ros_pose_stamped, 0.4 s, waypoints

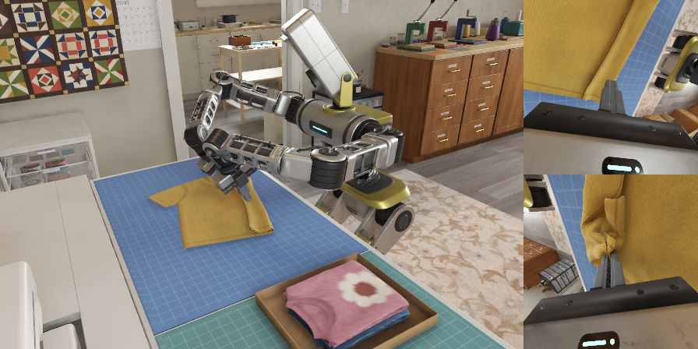R 357 -207 801, -52 -12 -85, 82 19 -53, 4. L 413 61 852, -42 -11 -90, -90 -2 43, 0. Base. Camera 865 993 1395, -43 -80 -42, -87 49 -3
right_pose: {position: {x: 0.3565, y: -0.2069, z: 0.8005}, orientation: {x: -0.597, y: -0.753, z: 0.217, w: 0.171}}
right_gripper: {position: 0.0037}
left_pose: {position: {x: 0.4127, y: 0.0605, z: 0.8523}, orientation: {x: 0.704, y: -0.674, z: -0.118, w: 0.192}}
left_gripper: {position: 0.0000}
base: {forward: 0.0000, left: 0.0000, turn_left: 0.000}

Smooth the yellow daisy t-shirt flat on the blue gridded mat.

right_pose: {position: {x: 0.3565, y: -0.2069, z: 0.8006}, orientation: {x: -0.597, y: -0.753, z: 0.218, w: 0.171}}
right_gripper: {position: 0.0000}
left_pose: {position: {x: 0.3846, y: 0.0101, z: 0.8572}, orientation: {x: 0.757, y: -0.627, z: -0.041, w: 0.180}}
base: {forward: -0.0001, left: 0.0000, turn_left: 0.000}
